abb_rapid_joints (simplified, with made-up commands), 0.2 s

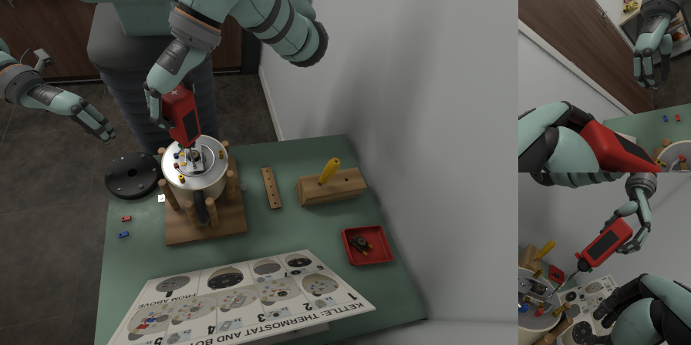R joints 36 56 -45 127 61 -44 30, 406 -69 306, 24 35 -91, 52 75 42, 19, tips 12 23 105, 18 55 106, 3 55 105. L joints 50 32 -24 115 99 -119 53, 439 79 384, -2 1 -100, -65 76 2, 36, tips 13 -12 105, 16 -60 105, 3 -60 105. Torso joints 380. Base. Camera 740 130 693, -47 17 -87, 19 98 8
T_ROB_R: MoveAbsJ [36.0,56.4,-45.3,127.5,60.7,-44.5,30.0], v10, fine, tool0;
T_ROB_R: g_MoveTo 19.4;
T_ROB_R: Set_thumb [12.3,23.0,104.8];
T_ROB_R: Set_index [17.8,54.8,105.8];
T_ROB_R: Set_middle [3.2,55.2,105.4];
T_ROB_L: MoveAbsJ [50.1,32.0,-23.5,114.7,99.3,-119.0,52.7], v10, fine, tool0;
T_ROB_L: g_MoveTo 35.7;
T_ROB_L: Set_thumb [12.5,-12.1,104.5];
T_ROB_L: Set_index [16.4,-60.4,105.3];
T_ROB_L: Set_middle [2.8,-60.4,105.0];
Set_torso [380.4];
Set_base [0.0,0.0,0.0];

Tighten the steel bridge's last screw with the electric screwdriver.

T_ROB_R: g_MoveTo 19.3;
T_ROB_R: Set_thumb [12.2,23.0,104.9];
T_ROB_R: Set_index [17.8,54.7,105.8];
T_ROB_R: Set_middle [3.3,54.4,105.7];
T_ROB_L: MoveAbsJ [50.2,32.0,-23.5,114.7,99.4,-119.0,52.7], v10, fine, tool0;
T_ROB_L: g_MoveTo 20.3;
T_ROB_L: Set_thumb [14.9,-47.1,93.6];
T_ROB_L: Set_index [16.7,-37.9,97.5];
T_ROB_L: Set_middle [3.2,-48.3,100.3];
Set_base [0.2,0.1,0.0];
